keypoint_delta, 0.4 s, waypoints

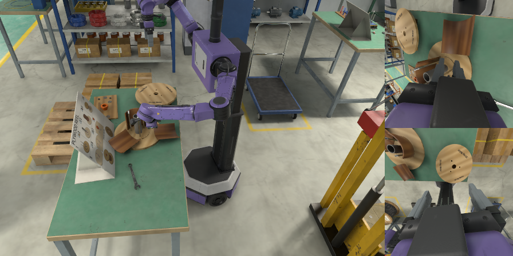R -228 684 1548, 0 100 0, -30 0 95, 94. L -169 966 1141, 7 81 59, 11 58 -81, 24. Base. Camera 1981, 2 66 75, 100 -3 0

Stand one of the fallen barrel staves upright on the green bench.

R500500500 L522591455520474536519462526 B500500500
